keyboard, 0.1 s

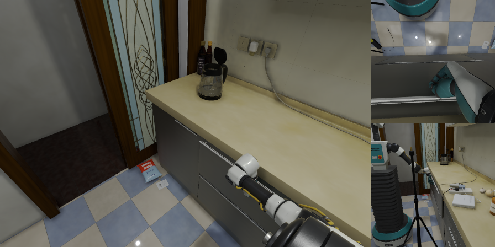R 360 759 451, 85 53 3, -53 85 -3, 0, tips 13 47 122, 16 54 126, 4 49 125, -13 52 122, -27 53 109. Base. Head -38 37. Camera 1487, 1 62 79, 100 -1 0

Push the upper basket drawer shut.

> d2 w2 thumb 0 -1 2
